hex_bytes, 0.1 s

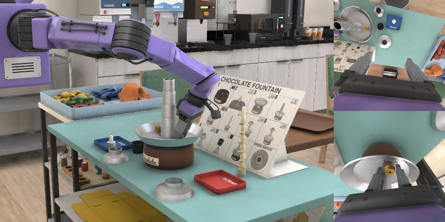R 42 418 1459, -37 91 20, -47 0 -88, 36. L -93 75 1748, 0 100 0, -53 0 85, 94. Base. Camera 537, 0 23 97, 100 0 0

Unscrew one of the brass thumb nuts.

7F57FF7FD9277FEA6C9D5800800800800800800000800800800
